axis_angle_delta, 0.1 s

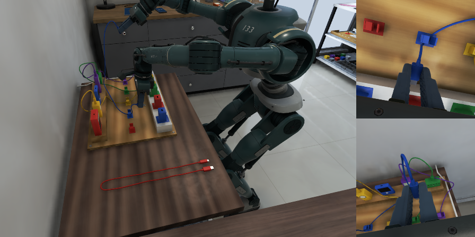R 588 -205 293, 81 7 -58, 8 -100 0, 11. L 537 53 67, 16 1 -99, 8 -100 0, 15. Base. Camera 519 865 614, -13 -77 -62, -99 17 0

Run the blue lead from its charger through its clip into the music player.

right position: 1.3 1.7 -1.1; rotation: 0.10 -0.99 0.00 2.0; gripper: 0.0
left position: -0.9 0.7 1.8; rotation: 0.08 -1.00 0.00 9.8; gripper: 0.0
base: 0.0 0.0 0.0
